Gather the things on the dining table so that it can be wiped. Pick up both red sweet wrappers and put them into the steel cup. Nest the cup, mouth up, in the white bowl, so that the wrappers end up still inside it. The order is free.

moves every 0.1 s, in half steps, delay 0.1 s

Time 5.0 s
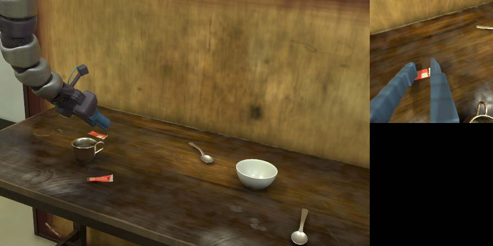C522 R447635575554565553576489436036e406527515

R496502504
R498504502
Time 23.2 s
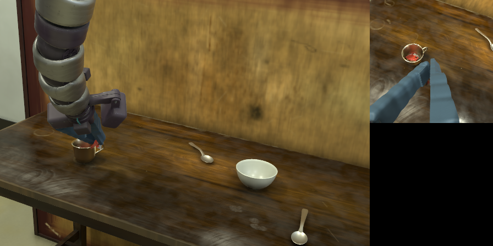C522 R451622520512571570599483500001e454515438

R472480524508536528500e488498520
R476486518506530524500e492496524
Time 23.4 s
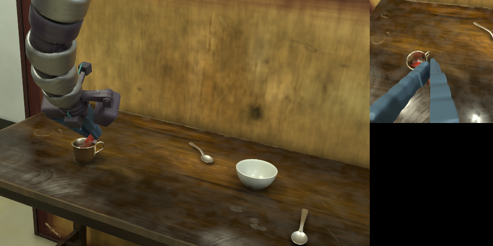C522 R448619523515571569599494485001e452514441

R482488514506520518500e494500514
R490494508504510510500
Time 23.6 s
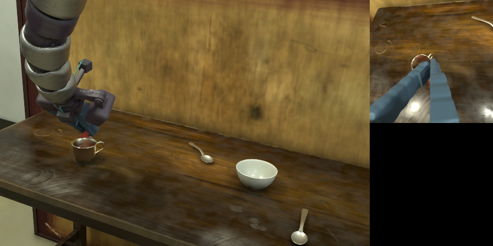C522 R445618525516571568597502475001e451513444

hold
R496496498
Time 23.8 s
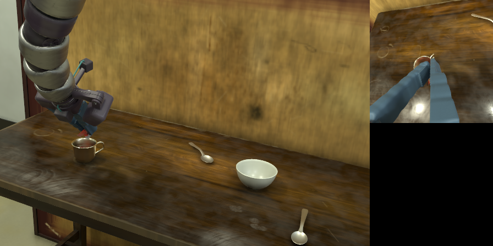C522 R445618526516571569596505472001e451513445

hold
hold
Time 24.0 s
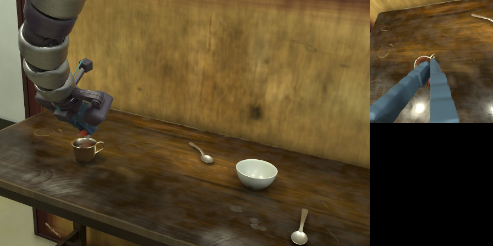C522 R445618526516571569596505472001e451513445

hold
R496502510
R492506524
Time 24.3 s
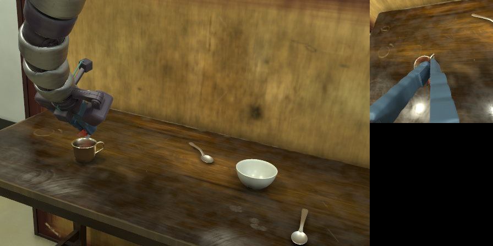C522 R445618526516571569596505472001e451513445

R488512542498500500500
R484518554496502500500
